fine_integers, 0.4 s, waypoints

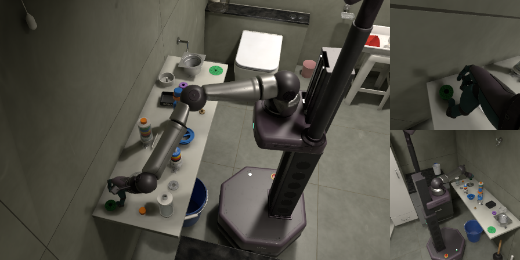R 689 376 867, 35 31 -88, 66 -75 0, 33, tips 15 14 109, 15 80 110, 6 43 74, -10 41 66, -21 39 60. Base. Camera 285 961 2070, 8 -63 -77, -99 -12 0
68889,37584,86659,-27073,-10243,-6708,3301,1527,1369,10946,1523,8017,11022,607,4323,7382,-962,4070,6568,-2113,3886,5956,0,0,0

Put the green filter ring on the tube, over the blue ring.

70784,39199,82028,-27075,-10243,-6712,3344,1524,1376,10950,1513,7983,10972,610,4350,7304,-965,4076,6570,-2091,3879,5958,-6,13,1
